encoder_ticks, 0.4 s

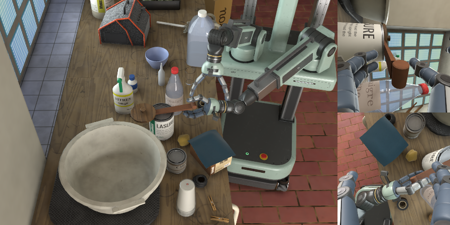R joints 17 120 48 7 -97 74, 535 -288 259, 40 0 -92, 2 -100 0, 126, tips 0 -75 145, 12 74 146, -12 74 146. L joints -43 72 97 143 -38 36, 510 -381 144, 41 -88 23, -9 21 97, 55, tips 0 36 145, 12 -36 146, -12 -36 146. Torso joints 500. Camera 1766 -192 1449, -67 -15 -73, -22 98 0
2241,3414,48,2127,939,2891,126,0,-75,145,12,74,146,-12,74,146,1560,2866,97,3680,1613,2454,55,0,36,145,12,-36,146,-12,-36,146,500

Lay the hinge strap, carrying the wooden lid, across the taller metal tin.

2241,3414,48,2127,939,2891,126,0,-75,146,12,74,146,-12,74,146,1578,2858,66,3663,1596,2468,56,0,37,145,12,-36,146,-12,-36,146,500
